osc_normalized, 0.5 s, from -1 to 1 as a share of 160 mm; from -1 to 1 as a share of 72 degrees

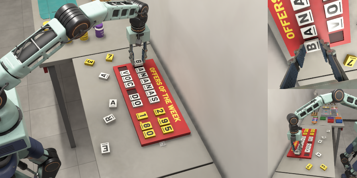R 664 202 61, 1 0 -100, -99 13 -1, 43. Base. Camera 208 -770 1007, 28 62 -73, 91 -41 0

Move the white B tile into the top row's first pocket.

[0.000, -0.001, -0.096, 0.000, 0.001, 0.006, 0.51, 0.000, 0.000, 0.000]
